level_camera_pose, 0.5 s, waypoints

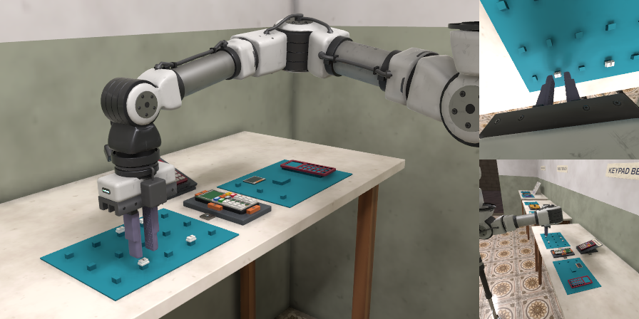R -153 345 698, 1 100 1, 64 -1 77, 20. Base. Camera 386, 0 29 96, 100 1 0
R462586424501600501564499577020 B500500500

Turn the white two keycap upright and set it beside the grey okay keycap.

R462590424500600500564499577020
